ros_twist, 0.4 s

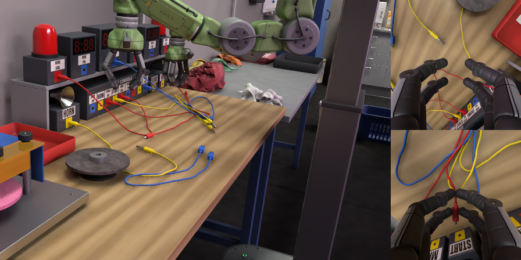R 524 -161 67, -5 1 -100, 42 91 -1, 0, tips 19 -8 145, 18 7 145, -18 12 146, -18 -13 146. L 438 399 180, 1 0 -100, 87 50 0, 27, tips 19 22 147, 18 -21 146, -18 -21 146, -18 21 146. Base. Camera -148 1423 461, 32 -89 -32, -93 -37 9

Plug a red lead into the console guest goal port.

right_twist: {linear: {x: 0.001, y: -0.014, z: -0.005}, angular: {x: 0.01, y: 0.01, z: -0.07}}
right_gripper: {position: 0.000}
right_thumb: {thumb_x: 0.000, thumb_y: 0.019, thumb_z: -0.009}
right_index: {index_x: 0.000, index_y: -0.026, index_z: -0.014}
right_middle: {middle_x: 0.000, middle_y: -0.027, middle_z: -0.014}
right_ring: {ring_x: 0.000, ring_y: 0.027, ring_z: -0.013}
left_twist: {linear: {x: 0.000, y: 0.000, z: 0.000}, angular: {x: 0.00, y: 0.00, z: 0.00}}
left_gripper: {position: 0.027}
left_thumb: {thumb_x: 0.000, thumb_y: 0.000, thumb_z: 0.000}
left_index: {index_x: 0.000, index_y: 0.000, index_z: 0.000}
left_middle: {middle_x: 0.000, middle_y: 0.000, middle_z: 0.000}
left_ring: {ring_x: 0.000, ring_y: 0.000, ring_z: 0.000}
cmd_vel: {linear: {x: 0.000, y: 0.000}, angular: {z: 0.000}}
